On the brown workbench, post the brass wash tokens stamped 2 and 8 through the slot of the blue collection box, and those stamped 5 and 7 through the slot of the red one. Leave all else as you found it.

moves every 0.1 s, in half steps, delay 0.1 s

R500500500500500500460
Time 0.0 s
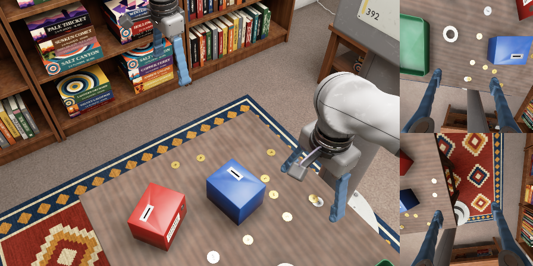C549 R471646434500600500445500584124e492596513 L547657346500600500445500584124e617593301

R506500497500496500460
R513502493500490500460
R526510485498480498500
R538518476498468498460
R555528469498458498460
R568538461498452498460
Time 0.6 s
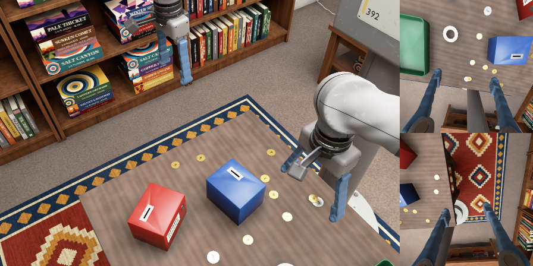C549 R475647432501600499437501578082e492597512 L547657346500600500445500584124e617593301

R575544457498452498460
R579548455497452496460
R579550455497452496474
R579550455497450496500e503554463
R577552455495450497500
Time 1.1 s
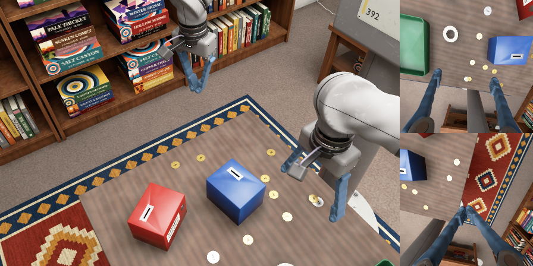C549 R490656423502600498414503551000e492605506 L547657346500600500445500584124e617593301

R579552457495450497500
R577552457496452499500
R579552455498452498500
R579552455498452498500
R579552455497450496500e516560446
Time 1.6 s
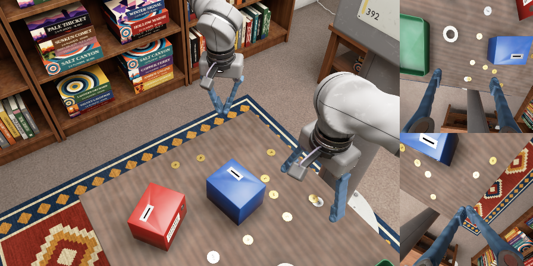C549 R507667414505600497402505517000e493616497 L547657346500600500445500584124e617593301

R579550457495450497500e521562447
R579550457495450497500e524562447
R579550457496452499500e526558444
R579550455496452499500e530556441
R573544458498452498500e530552445
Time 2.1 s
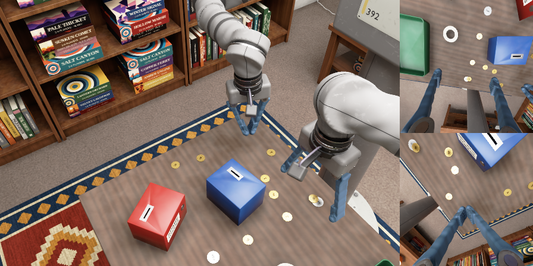C549 R524678404508600497402507481000e497628485 L547657346500600500445500584124e617593301

R566538463498452498500
R553528470498458498500
R541520478496468499500
R524512487498480498500
hold
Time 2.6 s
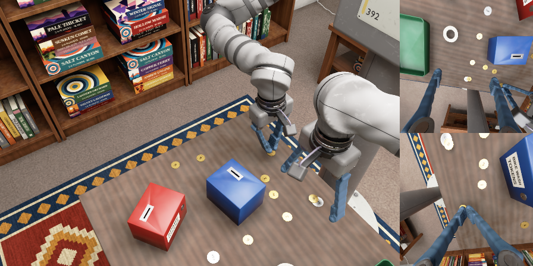C549 R537686397510600499414508450000e503637475 L547657346500600500445500584124e617593301

R504502497
hold
hold
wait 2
R498512502
R499522504
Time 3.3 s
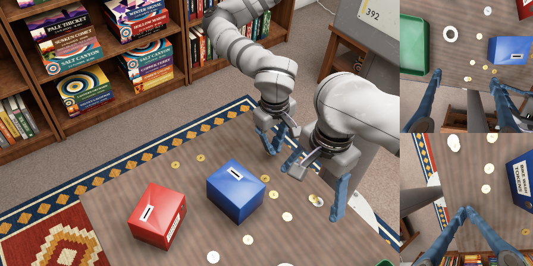C549 R538686396510599498416508447000e504638474 L547657346500600500445500584124e617593301

R497532505
R497532505
R498530502
R500524502
R505516503e511518506
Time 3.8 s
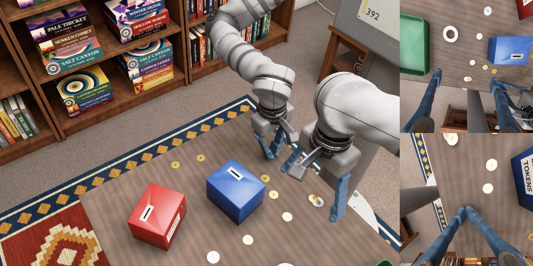C549 R538693397510599499416508447000e506641476 L547657346500600500445500584124e617593301

R511508506
R525506516
R539506525
R548508530
R549508531
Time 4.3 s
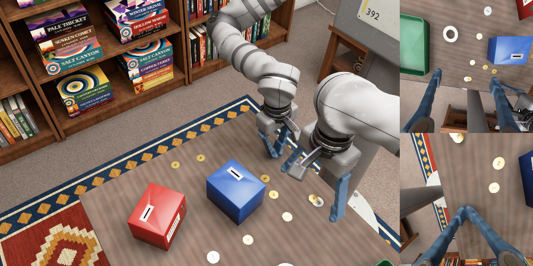C549 R542693399510600498416507447000e507643477 L547657346500600500445500584124e617593301

R542508527
R530508521
R521508512
hold
hold
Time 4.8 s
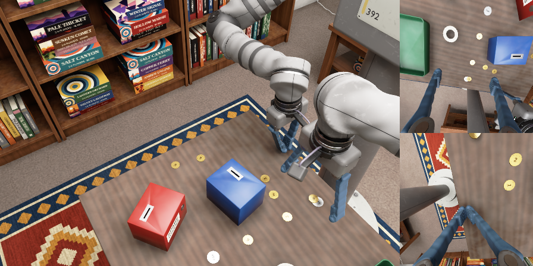C549 R548693403509600498416507447000e507643479 L547657346500600500445500584124e617593301

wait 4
R507506505
R509506504
R509498504
R507492505500500500527e500502500
R505488505496500509500
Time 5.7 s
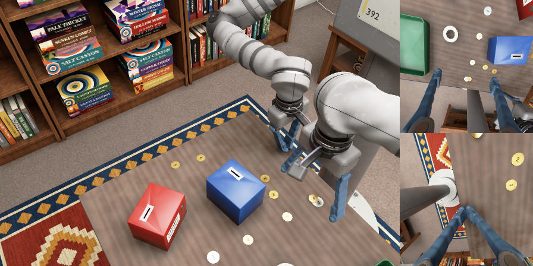C549 R549693404510600498416507447000e507643479 L547657346500600500445500584124e617593301

R503486506490500520500
R501490506488500531500
R501492506486500533500
R503496506486500533500
R503498506486500533500
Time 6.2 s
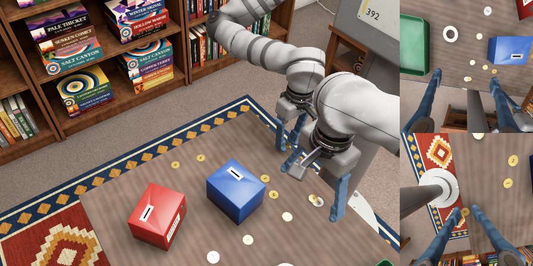C549 R549691405495600492416492447033e506643478 L547657346500600500445500584124e617593301

R503504506486502533500e510510480
R499510504488502533500
R496516501490500522500
R493520495
R489518494499500504500
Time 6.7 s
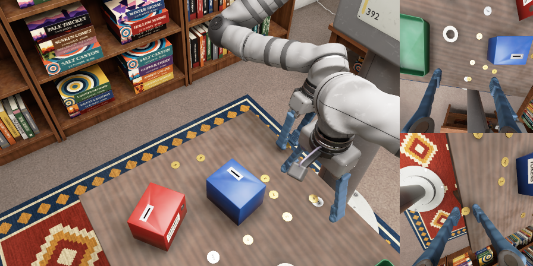C549 R550692406473595482420468449033e508645475 L547657346500600500445500584124e617593301

R486512492
R489498494
R493486495
R495480497
R498480498500500500467
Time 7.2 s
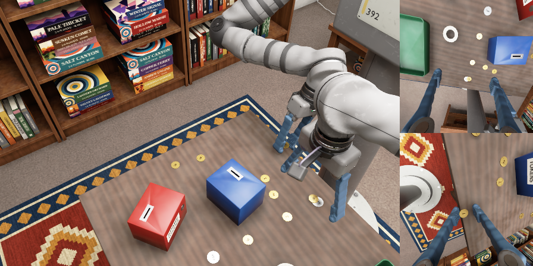C549 R547693404471594482421466449033e509645475 L547657346500600500445500584124e617593301

R498484498
hold
hold
R500498500
hold
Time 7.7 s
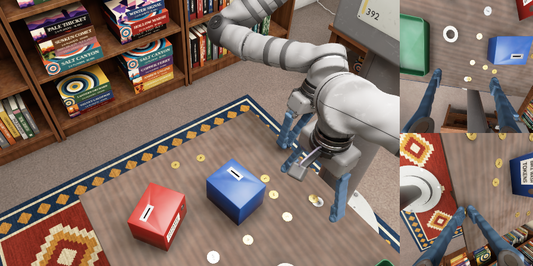C549 R547691404471594482421466449001e507643474 L547657346500600500445500584124e617593301

hold
hold
R493490493498502498500
R481478487497506496500
R463458475495512495500e483474497
R444444464495518493500e476460492
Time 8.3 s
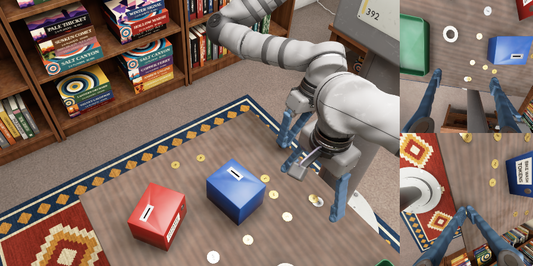C549 R545688403472594481419466451000e507642474 L547657346500600500445500584124e617593301

R430432450492524491500e472454491
R418428444492528489500e472450491
R413428439490528488500e476454492
R408432436489530486500e480460492
R404438433490530488500e486468488
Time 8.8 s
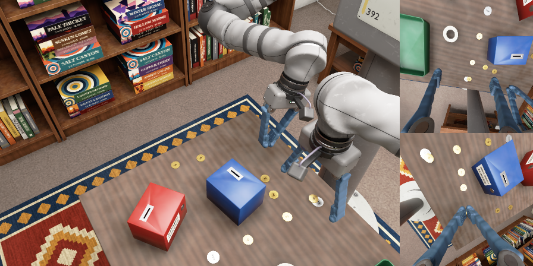C549 R530674392475595481410471469000e501633472 L547657346500600500445500584124e617593301

R401444431490530488500e491474483
R401452429488530488500e496480478
R399458430488530488500e499484474
R395464428488530488500e504488467
R395472428488530490500e507490460
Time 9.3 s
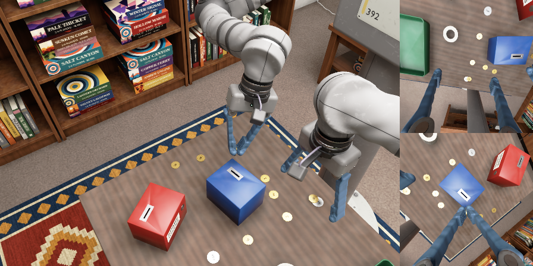C549 R509663377481596480403479492000e499626468 L547657346500600500445500584124e617593301

R393480427488530490500e510492453
R393486427488530490500e513490449
R392492425488530490500e516488442
R392500425488530490500e518484435
R393508427488530490500
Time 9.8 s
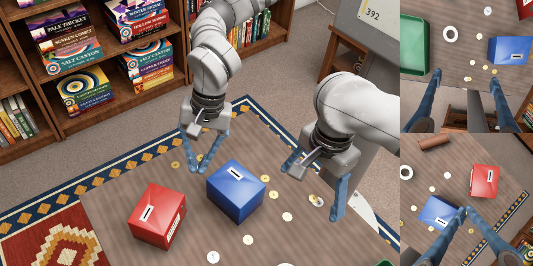C549 R486659361486596477402489514000e501623457 L547657346500600500445500584124e617593301

R393516427488530490500
R400524431488528492500
R408528436491526494500
R428528451493520497500
R449522465494514499500
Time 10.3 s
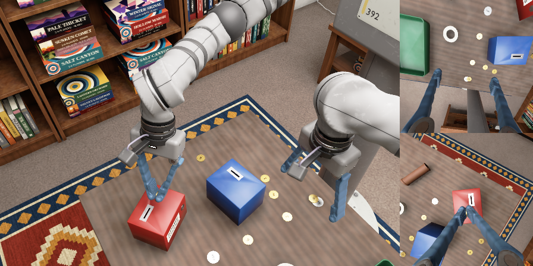C549 R465663346490596473406500534000e507616440 L547657346500600500445500584124e617593301

R470514481496508503500
hold
hold
hold
hold
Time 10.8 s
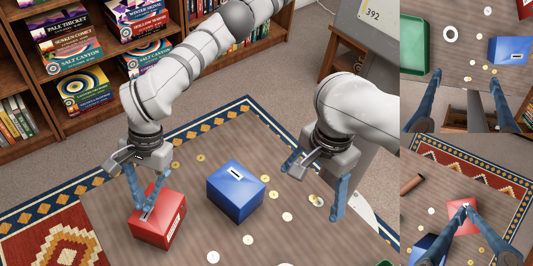C549 R460666343488595472408500539000e510611434 L547657346500600500445500584124e617593301

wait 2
R500510498
R500516498
R500520498
R500516498
R500512498
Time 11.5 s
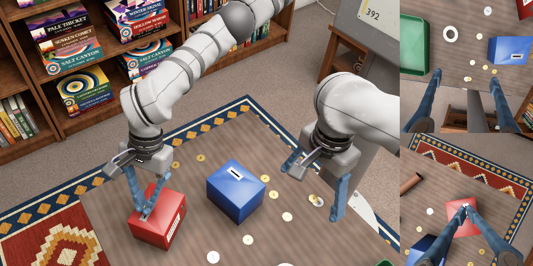C549 R460668343488595472408500539000e511612433 L547657346500600500445500584124e617593301

R500512500
R500510500
R500510500
hold
R500504500
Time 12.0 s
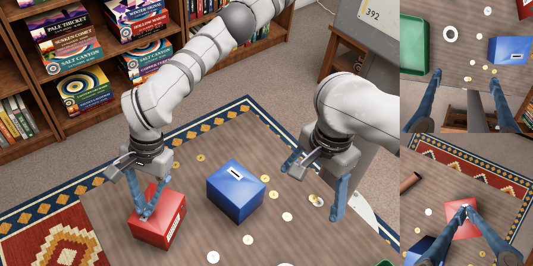C549 R460670343488595472408500539000e511612433 L547657346500600500445500584124e617593301

hold
hold
R500500500500500500510
R500500500500500500504
hold
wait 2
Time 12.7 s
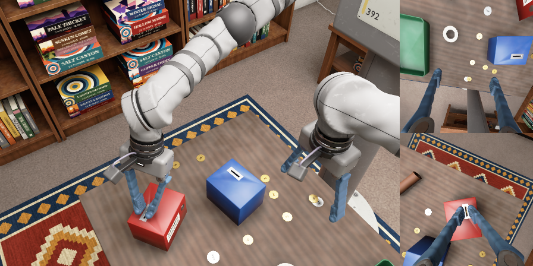C549 R460671343488595472408500539010e511613433 L547657346500600500445500584124e617593301

hold
hold
hold
hold
R500492500 L508500488
R502484500500498500490 L517500472
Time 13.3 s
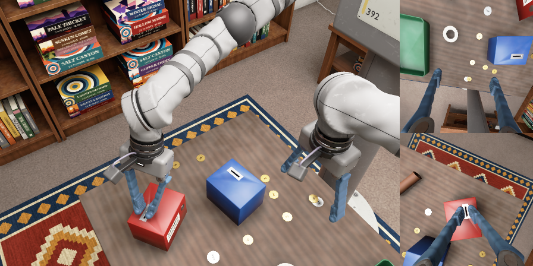C549 R460671343488595472408500539010e511613433 L547657346500600500445500584124e617593301

R510476500500494500500 L536500444
R521474502502486500500 L552500421
R543476504504474499500 L565500400
R566478506506464501500 L573500391
R587482508508456500500 L573500391
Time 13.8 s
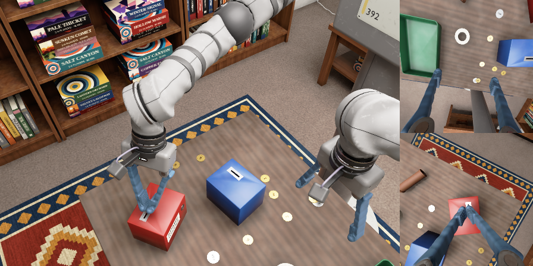C549 R463666343490595471405499532000e510613434 L555657334500600500445500584124e630592297

R598484512510454500500 L568500398
R604490513510452500500 L554500419
R607492514510450500500 L538500442
R607496514510450500500 L522500467
R605498515510450500500
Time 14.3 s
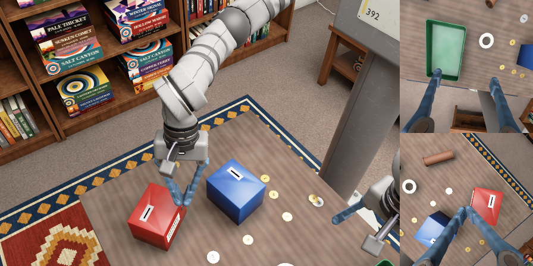C549 R483663345497597475400497500000e509620439 L568657315500600500445499584124e650590296

R605502517510450498500
R607504516510450498500
R605506519510450498500
R605510519510450500500
R605514519510450500500
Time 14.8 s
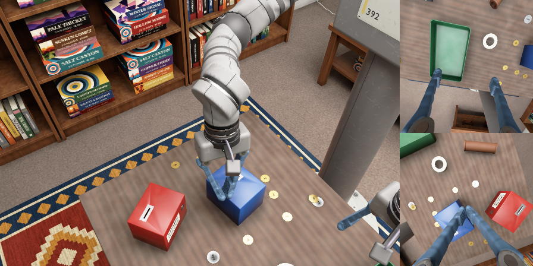C549 R505663349504598481407497464000e510624440 L569657313500600500445500584124e651590296

R606518521510450500500
R602522523510450500500
R599528526510452500500
R593536527510452500500
R587548530510452498500
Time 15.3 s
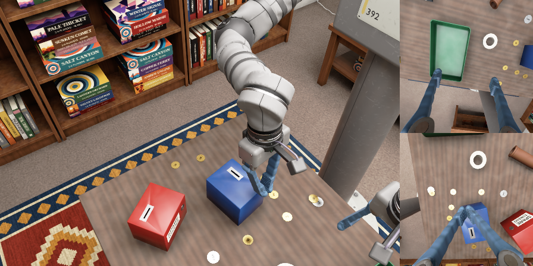C549 R527667353508599490426499433000e512627439 L569657313500600500445500584124e651590296

R569562534510450498500e527544501
R546574536510450500500e530554509
R519576535508452500500
R497570529508456500500
R486554521506464501500
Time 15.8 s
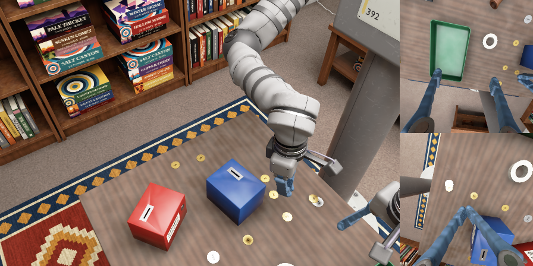C549 R540680360510600500454504411000e518636440 L569657313500600500445500584124e651590296

R484538513506472501500
R489520508
hold
R498502500500498500500
hold
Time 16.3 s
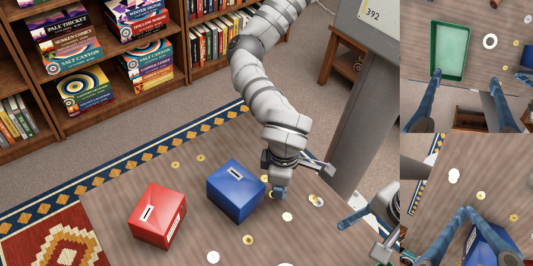C549 R538688363509599506471508404000e520639441 L569657313500600500445500584124e651590296

hold
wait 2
R498518500
R498534498
R498538498
R500530500
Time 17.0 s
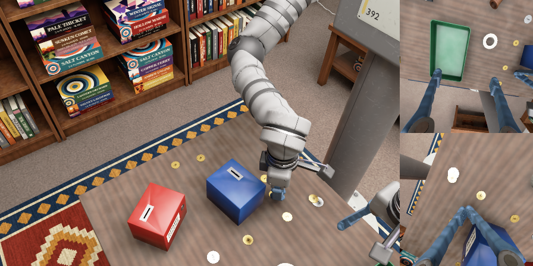C549 R537690363509599505472508404000e521641441 L569657313500600500445500584124e651590296

R504516509498502500500e508518511
R508508521498504500500
R514508542500510500500
R519506559502514500500
R524506571502518500500
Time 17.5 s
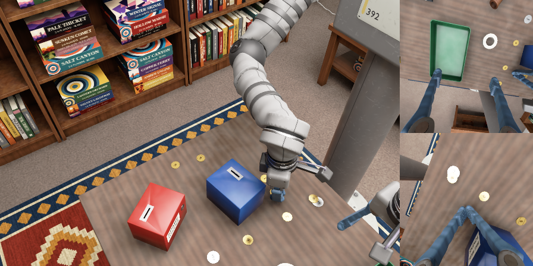C549 R539693366509599504470507405000e521644444 L569657313500600500445500584124e651590296

R527506576502520500500
R531508578502522500500e478516567
R533508579502522498500
R537508576502522498500
R539508576502522498500
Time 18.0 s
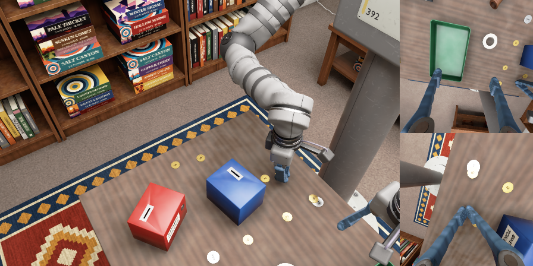C549 R544693380509600503456506410000e516647457 L569657313500600500445500584124e651590296

R542508573502524498500
R542508569504522497500e491510551
R535508556504518497500
R528508541504514497500
R517508527
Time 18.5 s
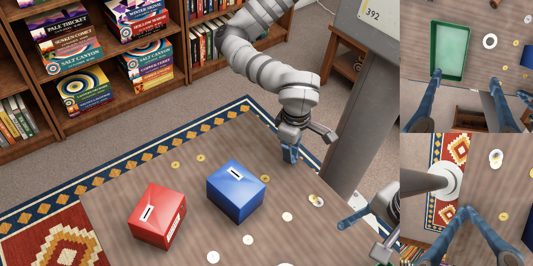C549 R551693394509600501443506418000e512648468 L569657313500600500445500584124e651590296

hold
hold
hold
hold
hold
hold
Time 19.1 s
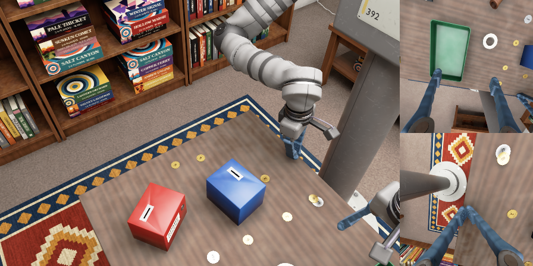C549 R553693397510599502440507420000e512648470 L569657313500600500445500584124e651590296

R503500504
R502492502500502502527
R502488502494510509500
R504484499487520519500
R503488504482526526500
R501492508479530530500e498500502
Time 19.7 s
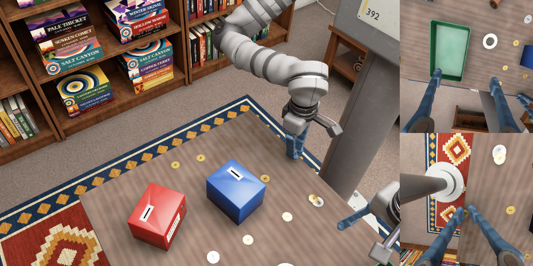C549 R554691397503600497434500425023e511646470 L569657313500600500445500584124e651590296

R498496511479530530500e500502502
R498498513479530530500e503502495
R496504511481530530500e504502489
R496508509481528528500
R493516505488520521500
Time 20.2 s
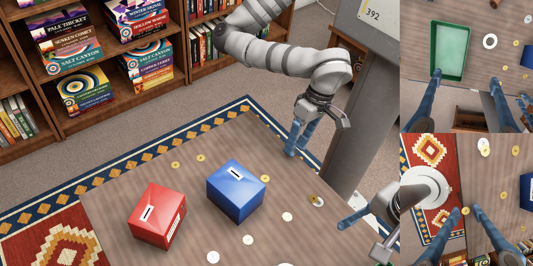C549 R554691400479596484422474443033e511646470 L569657313500600500445500584124e651590296

R492520500
R489518494499504504500
R486510490
R489498494
R493488497
